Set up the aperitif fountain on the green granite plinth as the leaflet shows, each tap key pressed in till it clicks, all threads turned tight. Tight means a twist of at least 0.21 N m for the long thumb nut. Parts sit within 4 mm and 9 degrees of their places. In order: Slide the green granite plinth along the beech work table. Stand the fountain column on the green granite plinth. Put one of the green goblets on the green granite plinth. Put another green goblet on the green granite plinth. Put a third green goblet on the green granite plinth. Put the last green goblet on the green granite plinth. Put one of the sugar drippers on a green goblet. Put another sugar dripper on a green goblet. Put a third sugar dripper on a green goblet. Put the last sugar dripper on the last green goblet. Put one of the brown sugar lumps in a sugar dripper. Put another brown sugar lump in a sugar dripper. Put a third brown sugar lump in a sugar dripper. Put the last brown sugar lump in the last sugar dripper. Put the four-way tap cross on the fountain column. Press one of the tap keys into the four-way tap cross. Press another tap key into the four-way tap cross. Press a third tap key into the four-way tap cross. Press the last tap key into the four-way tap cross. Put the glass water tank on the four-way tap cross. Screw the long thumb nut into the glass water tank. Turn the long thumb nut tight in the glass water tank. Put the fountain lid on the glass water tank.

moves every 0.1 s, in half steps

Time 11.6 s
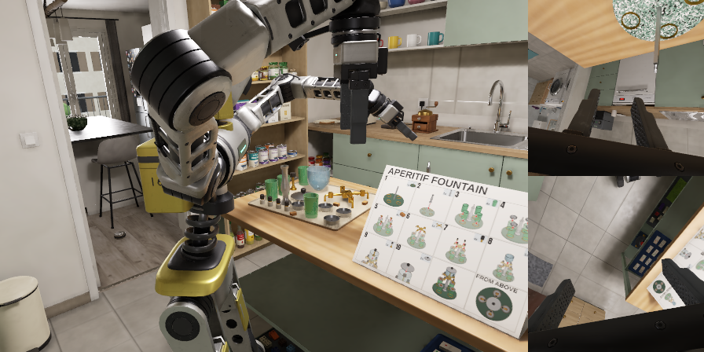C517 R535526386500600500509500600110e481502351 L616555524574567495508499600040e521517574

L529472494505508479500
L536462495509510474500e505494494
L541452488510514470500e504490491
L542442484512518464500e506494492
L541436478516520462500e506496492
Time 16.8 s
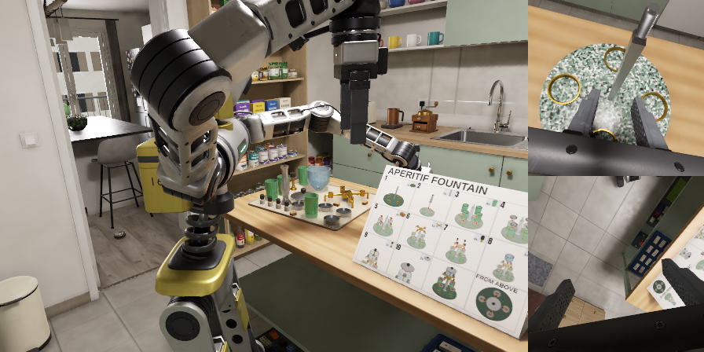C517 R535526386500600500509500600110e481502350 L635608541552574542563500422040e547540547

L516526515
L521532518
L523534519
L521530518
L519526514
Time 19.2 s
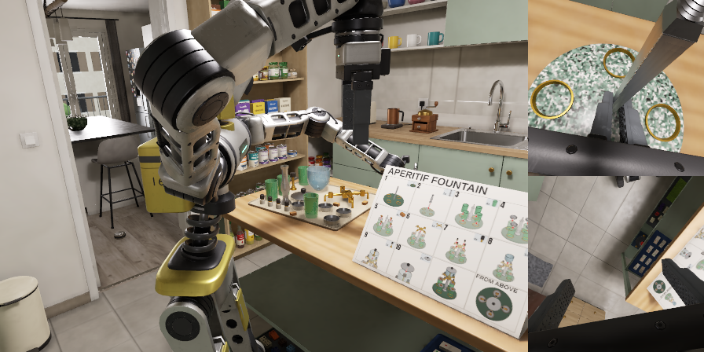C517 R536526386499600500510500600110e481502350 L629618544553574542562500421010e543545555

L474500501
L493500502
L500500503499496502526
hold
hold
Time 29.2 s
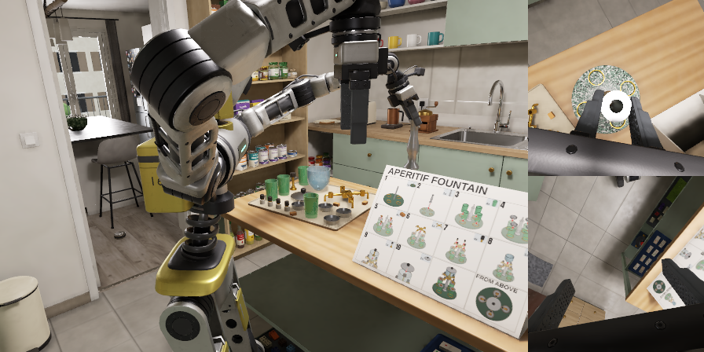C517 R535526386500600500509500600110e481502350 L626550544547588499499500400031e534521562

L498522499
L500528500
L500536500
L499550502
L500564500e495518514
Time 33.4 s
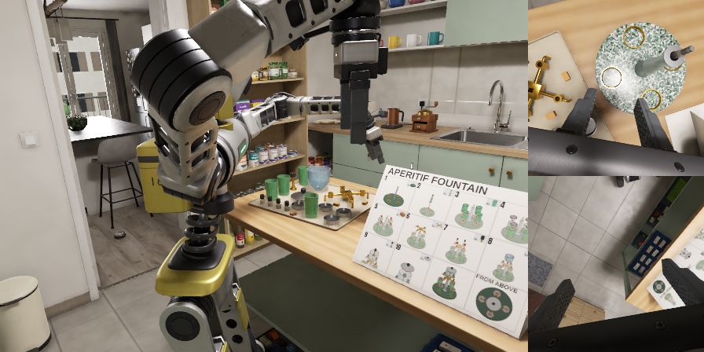C517 R535526386500600500509500600110e481502351 L599584561537593507518500402048e514535584

L398532564498478513500e419530542
L398532564498478513500
L398532564496478512500
L400530565496480512500
L398530564495480514500
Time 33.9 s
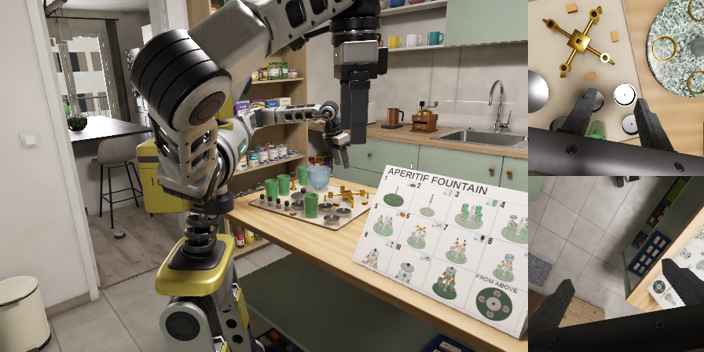C517 R535526386500600500509500600110e481502350 L571592579525596510537500407048e491545593

L398530564495478514500
L399530562496478512500e414542501
L399530562494480511500e415544494
L399528562494480511524e417540488
L399528562494478511500e423532483
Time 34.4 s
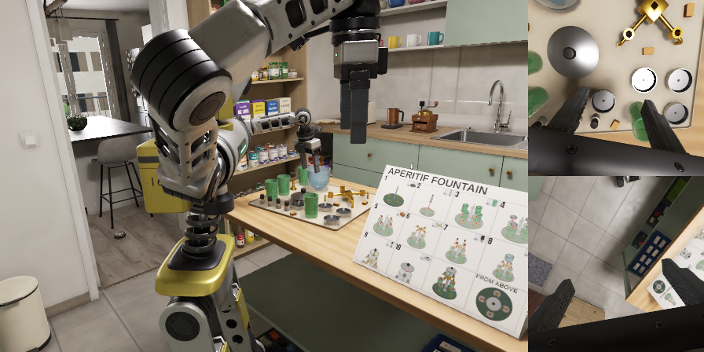C517 R535526386500600500509500600110e481502351 L543600596513599508555499417072e467556593

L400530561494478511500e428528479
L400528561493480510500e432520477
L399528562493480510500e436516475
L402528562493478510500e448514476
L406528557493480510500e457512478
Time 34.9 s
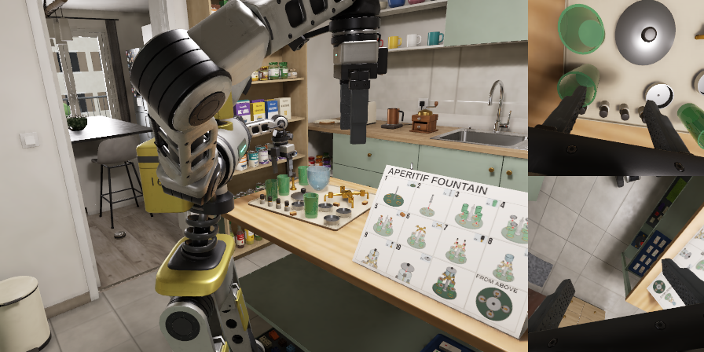C517 R535526386500600500509500600110e481502350 L515608613503600502571500430072e448562587

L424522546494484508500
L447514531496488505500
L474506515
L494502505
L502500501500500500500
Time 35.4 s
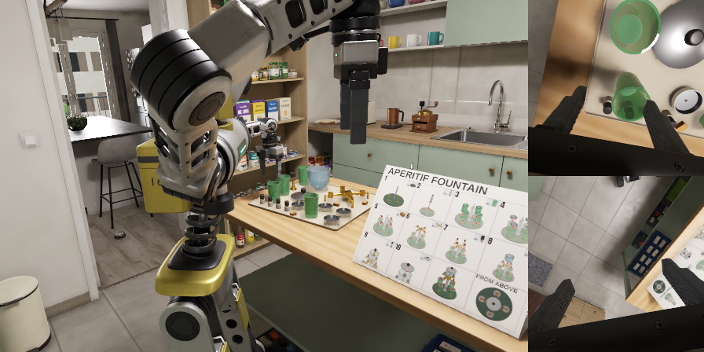C517 R535526386500600500509500600110e481502351 L506611619500600500576500435072e443562584

L500500500
L501500498
L506504485
L511508471
L512510467
L510508470e500510497
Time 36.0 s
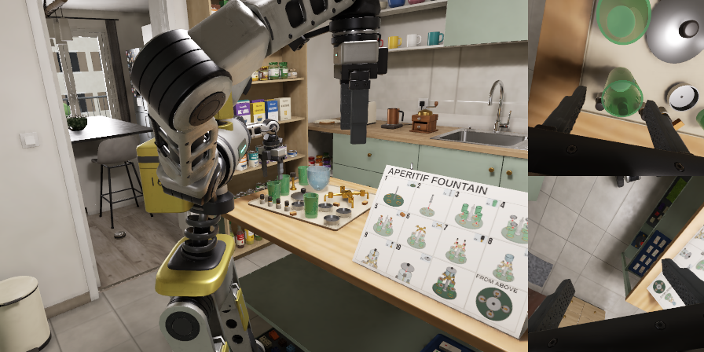C517 R535526386500600500509500600110e481502351 L508612614500600500576500435072e442562583

L505504484
hold
L500502500
hold
L500504500
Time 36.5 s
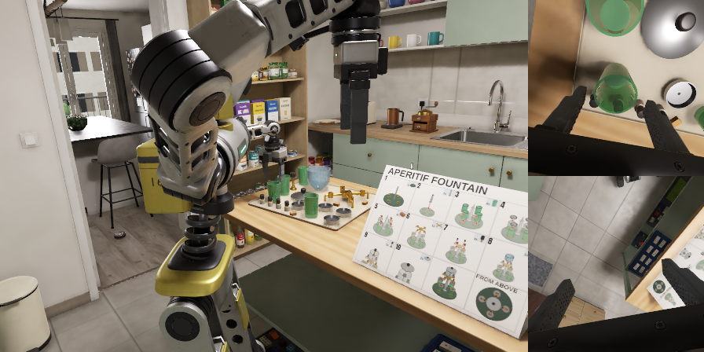C517 R535526386500600500509500600110e481502351 L508613612500600500576500435072e442564583

L500522500
L500542500
L500542500
L500530500
L500514500
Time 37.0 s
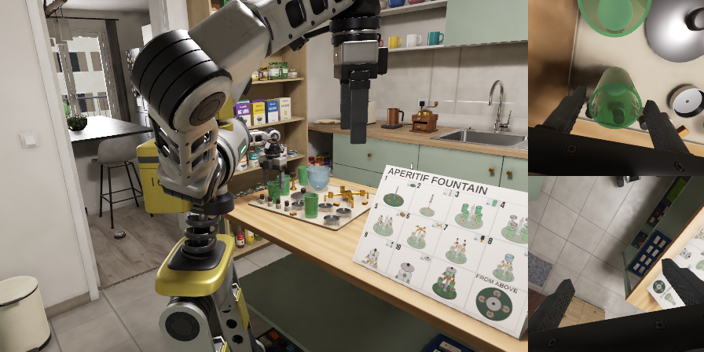C517 R535526386500600500509500600110e481502351 L508621612500600500576500435072e442564583

L500504500
hold
L500500500500500500482
hold
hold
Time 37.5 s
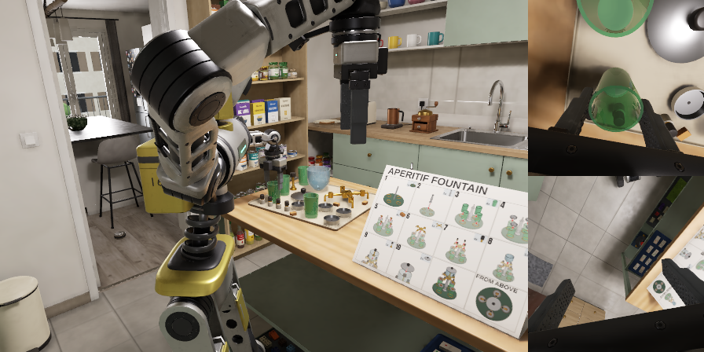C517 R535526386500600500509500600110e481502351 L508622612500600500576500435057e442564583

hold
L500500500500500500496
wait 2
L501468498e498500499
L504436498e503496502
L516410492500502500500e516476515
L535398483500504500500e525444526
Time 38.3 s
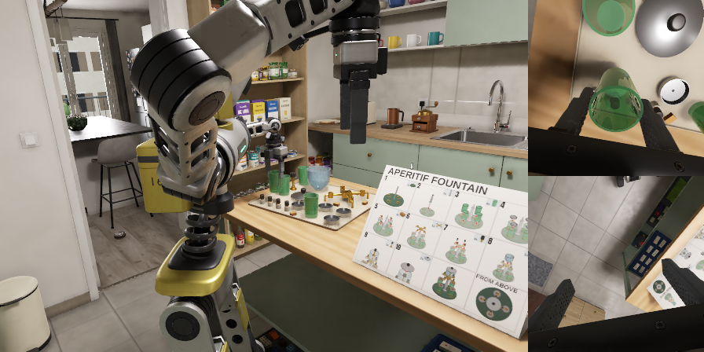C517 R535526386500600500509500600110e481502350 L510610611500600500576500434057e443562584

L565418469500506500500e547438535
L592452456499508502500e574460538
L605484449500510500500e589476534
L608504448500510500500e590482527
L608514448500512500500
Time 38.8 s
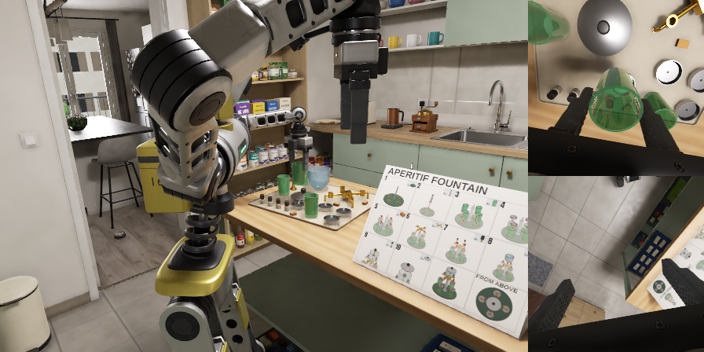C517 R535526386500600500509500600110e481502351 L537599598499600500569500428057e463552593

L608516448501512498500
L608516448501510498500
L608516448498510499500
L608516448498510499500
L608516448501510498500
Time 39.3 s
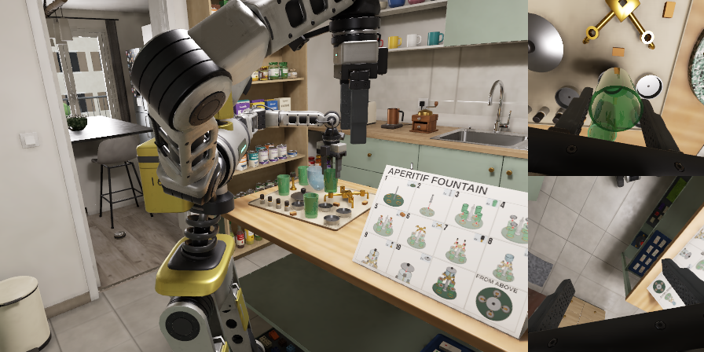C517 R535526386500600500509500600110e481502350 L567604583499600499562500421057e492545593

L608516448501510498500
L610516449501512498500e609486454
L610516449501512498500e610486442
L610514449501510498500
L608514451501510498500
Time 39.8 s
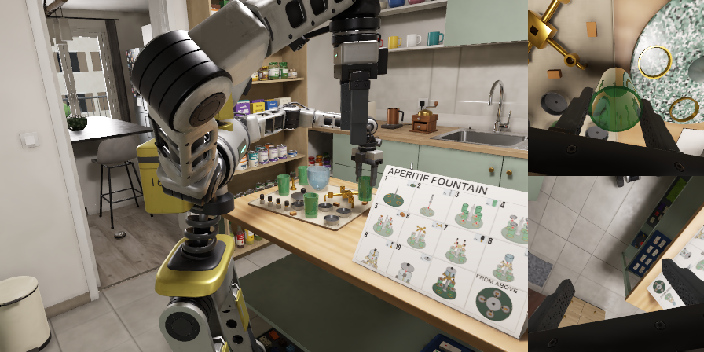C517 R535526386500600500510500600110e481502351 L597608569499600500553500415057e523543579

L602516453500510497500
L575524466500508497500
L543532482
L518522496501502498500
hold
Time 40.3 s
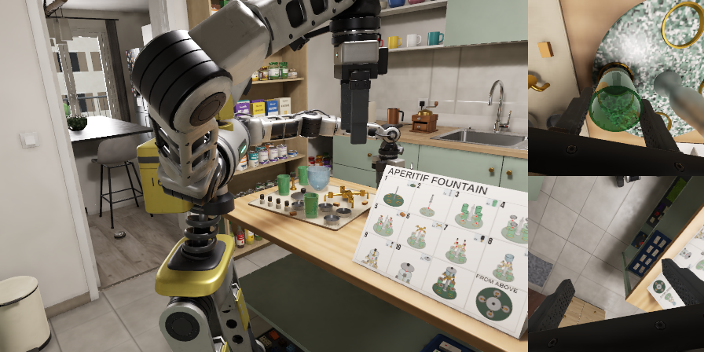C517 R535526386500600500509500600110e481502351 L611615562500600500549500413057e540548561

hold
hold
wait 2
L502498501
hold
hold
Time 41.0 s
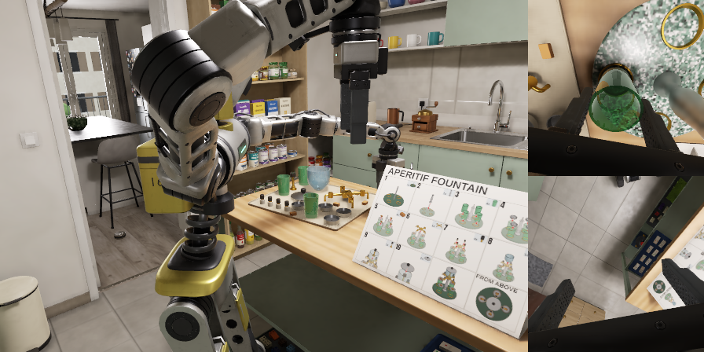C517 R535526386500600500509500600110e481502351 L611614562500600500549500413057e540548561

hold
L499508502
L498516499
L498518499
L500512500499500502500
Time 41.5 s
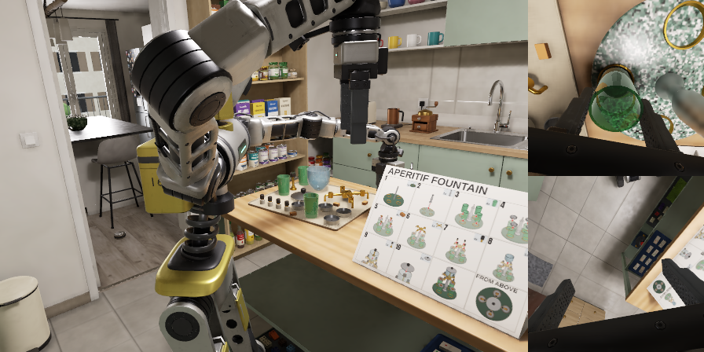C517 R535526386500600500509500600110e481502351 L611617562500600500549500413057e540549561

L500506500
L500502500500500500511
hold
L500502500
hold
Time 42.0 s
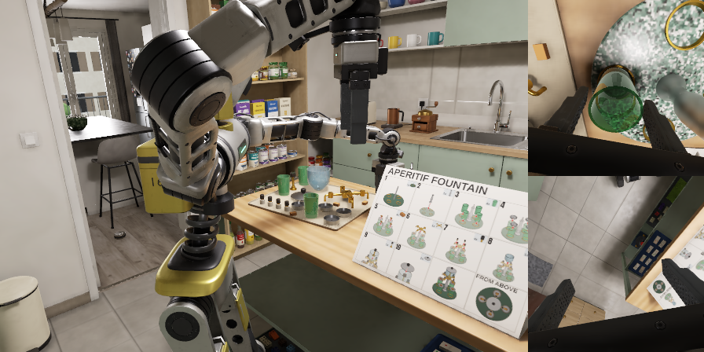C517 R535526386500600500509500600110e481502351 L611618562500600500549500413068e540550560

hold
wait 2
L500470500
L496442502
L479434519500496500500
L455444537500492500500
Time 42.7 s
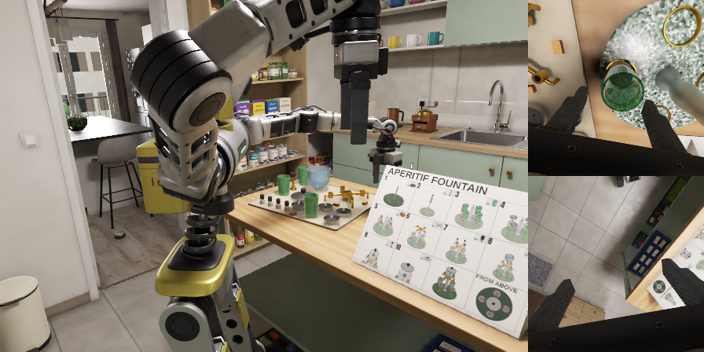C517 R535526386500600500509500600110e481502351 L608607565500600500551500414068e537545565

L432472554500488500500
L416498567500486500500
L409508572499486502500
L409510572499486502500
L409510572500484500500
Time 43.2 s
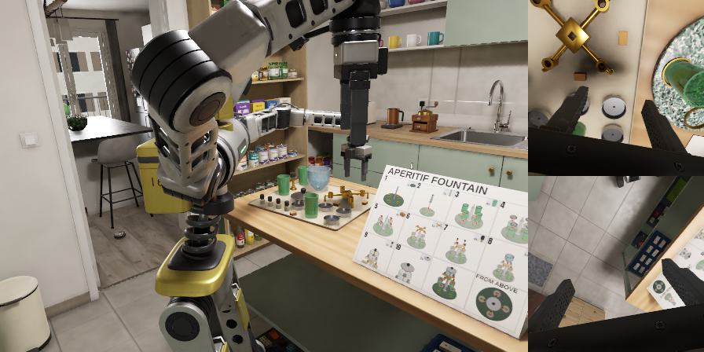C517 R535526386500600500509500600110e481502351 L584606583500600500562500421068e515543585

L408508571500484500500
L408508571499486502500
L409510572499486502500
L409510572500484500500
L408510574502484501504
